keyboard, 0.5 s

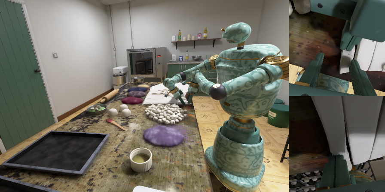R 300 427 1058, 56 82 -8, 15 -1 99, 0. L 335 398 1039, -26 97 3, 14 1 99, 46. Base. Camera 445, -2 31 95, 100 6 0

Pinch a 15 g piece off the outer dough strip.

R> a2 s13 x1
